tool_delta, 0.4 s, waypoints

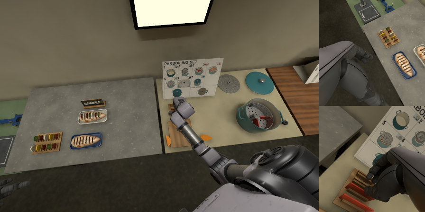R 114 825 358, 0 100 0, -12 0 99, 14, tips 14 32 124, 22 61 125, 5 61 125, -11 40 66, -27 38 59. L -468 487 -63, 40 86 32, 90 -44 6, 96, tips 15 12 123, 26 -105 124, 5 -106 125, -16 -106 122, -40 -102 103. Base. Head -35 66. Camera 933, 0 91 41, 100 0 0

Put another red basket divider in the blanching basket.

R500501555500500499500t500500500i500500500m500499500r500500500l500500500 L500500500t500500500i500500500m500500500
